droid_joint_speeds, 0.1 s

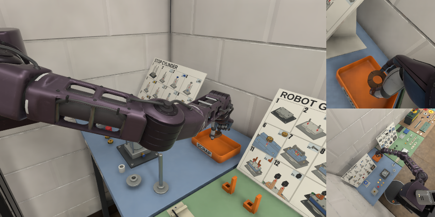R joints 67 32 -71 57 74 -47 2, 658 -169 917, -3 8 -100, 93 36 0, 28, tips 13 12 105, 12 67 105, 6 38 52, -9 36 47, -18 35 43. Torso joints 723. Base. Camera 162 -596 1328, 47 77 -44, 85 -52 -1

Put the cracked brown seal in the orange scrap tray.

[-0.06, -0.04, 0.01, -0.13, 0.04, 0.08, -0.12, 0.83, 0.000, 0.000, 0.000, 0.000, 0.000, 0.000, 0.000, 0.000, 0.000, 0.000, 0.000, 0.000, 0.000, 0.000, 0.000, -0.001, 0.000, 0.000, 0.00]
